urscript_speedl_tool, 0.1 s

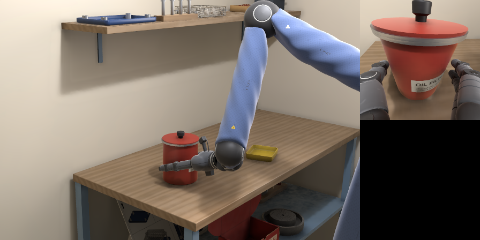R 22 640 1682, -57 34 75, 80 0 60, 152, tips 0 -90 177, 15 88 178, -15 88 178. Base. Camera 708, 0 27 96, 100 -1 0

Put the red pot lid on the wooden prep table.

speedl(in_tool([0.018, -0.002, -0.031, 0.05, -0.07, -0.01]), a=5)
rq_move(0)
set_thumb([0.000, 0.000, 0.000])
set_index([0.000, 0.000, 0.000])
set_middle([0.000, 0.000, 0.000])
set_base([0.000, 0.000, 0.00])
